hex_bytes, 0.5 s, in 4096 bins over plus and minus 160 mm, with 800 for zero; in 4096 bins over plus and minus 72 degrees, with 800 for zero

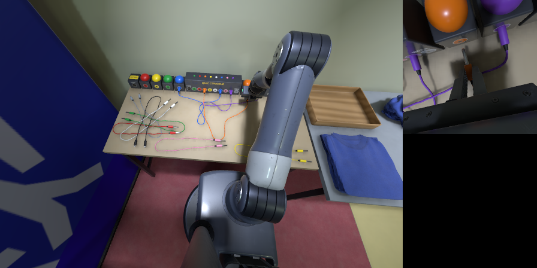R 276 690 606, 2 94 34, 100 1 -8, 12. Base. Head 5 62. Camera 729, 0 88 47, 100 0 0

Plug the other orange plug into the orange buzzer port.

80F7FE80A800806800FFD800800800800800
